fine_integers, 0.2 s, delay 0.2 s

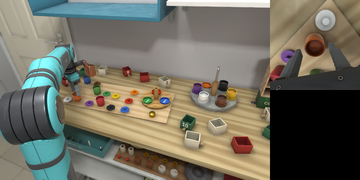R 670 183 68, 0 0 -100, 72 69 0, 57. Camera -154 -244 641, 82 10 -57, 8 -100 -6
66998,18341,6785,12277,28902,-3,5667

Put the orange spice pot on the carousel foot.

66919,18325,4290,12279,28896,-2,5668
